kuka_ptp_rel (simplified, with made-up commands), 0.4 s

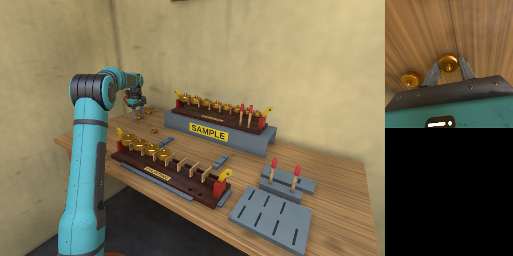R joints -60 27 75 0 78 -54, 490 741 17, 0 0 -100, -91 -41 0, 46. Base. Camera 147 -459 479, 48 78 -41, 85 -52 1

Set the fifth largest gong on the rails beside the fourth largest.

PTP_REL {A1 1.61, A2 -5.59, A3 4.63, A4 0.01, A5 0.94, A6 -1.62}
GRIP(36.1)
